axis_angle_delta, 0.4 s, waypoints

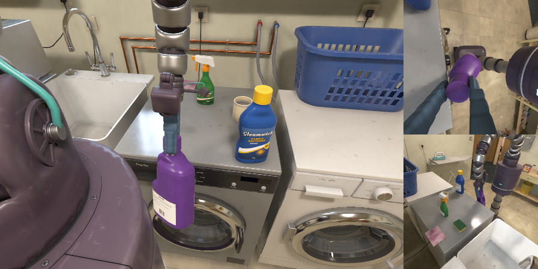R 394 -47 950, -42 0 -91, -90 -13 42, 57. Camera -53 -215 1397, 76 12 -64, 16 -99 -1

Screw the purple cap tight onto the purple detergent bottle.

position: 2.0 0.5 0.4; rotation: -0.33 0.76 -0.56 7.3; gripper: 4.7
